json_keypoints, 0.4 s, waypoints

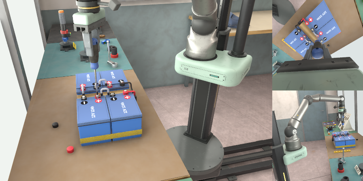R 628 -137 1048, 0 0 -100, 96 27 0, 31. Camera 1133 392 1312, -70 -51 -50, -58 81 -1
{"arm": {"points": [627.3, -137.2, 1168.3, 603.0, -144.2, 1048.2, 652.6, -130.5, 1048.4]}}

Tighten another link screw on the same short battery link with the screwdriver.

{"arm": {"points": [628.5, -138.2, 1162.4, 618.8, -134.0, 1042.4, 638.4, -141.5, 1042.4]}}
